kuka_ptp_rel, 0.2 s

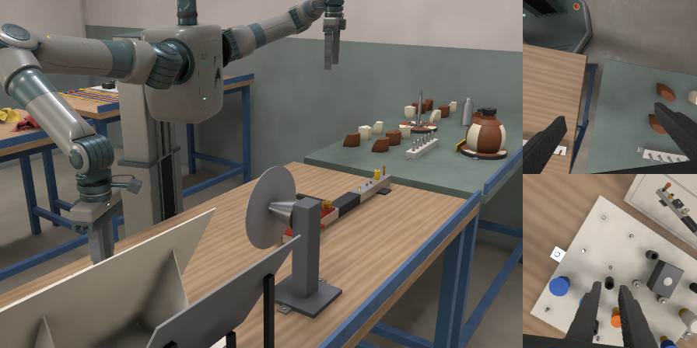R joints 60 118 -95 105 -84 56 -21, 184 -743 72, 0 0 -100, 10 -100 0, 26. L joints 112 68 -83 120 -68 109 -123, 446 375 371, 0 0 -100, 0 100 0, 128. Torso joints 767. Base. Camera 830 -1604 648, -30 89 -33, 95 31 -1

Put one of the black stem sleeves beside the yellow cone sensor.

R: PTP_REL {A1 -0.11, A2 -1.13, A3 -2.01, A4 -0.64, A5 -0.53, A6 -2.10, A7 0.30}
